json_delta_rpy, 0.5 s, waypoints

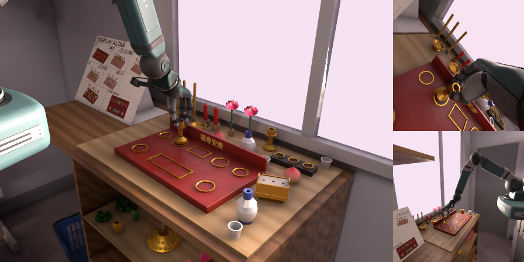R 620 -55 102, 4 -4 -100, 100 -8 4, 17, tips 15 26 124, 24 58 126, 6 58 124. Base. Camera -196 -553 509, 80 43 -42, 48 -88 1

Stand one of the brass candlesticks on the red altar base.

{"arm": {"position": {"x": -0.9, "y": -0.7, "z": -3.3}, "rotation": {"roll": 0.0, "pitch": 0.1, "yaw": 0.1}, "grip": 0.03, "thumb": {"thumb_x": 1.2, "thumb_y": 9.1, "thumb_z": -2.0}, "index": {"index_x": -1.4, "index_y": -5.9, "index_z": -2.0}, "middle": {"middle_x": 0.0, "middle_y": -1.8, "middle_z": 0.1}}, "base": {"forward": -0.1, "left": 0.0, "turn_left": 0.0}}
